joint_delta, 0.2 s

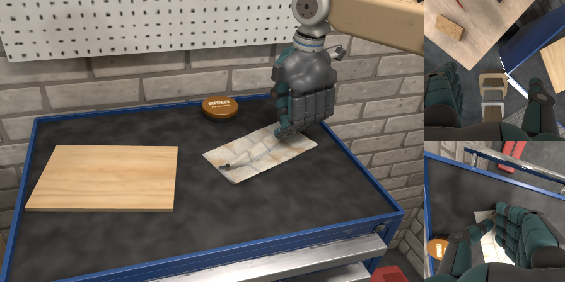R joints 6 68 72 67 -88 -165, 397 -686 1000, 1 -1 -100, -87 49 -1, 4, tips 0 -16 180, 43 13 183, 14 13 183, -14 13 183, -43 13 183. L joints 74 -7 41 10 -108 117, 655 -26 1133, 0 0 -100, 0 -100 0, 156, tips 0 97 180, 43 -93 183, 14 -93 183, -14 -93 183, -43 -93 183. Torso joints 674. Camera 230 3 1456, 38 -70 -61, -87 -50 4

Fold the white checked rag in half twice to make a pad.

R500500500500500500509t500496500i500504500m500504500r500504500l500504500
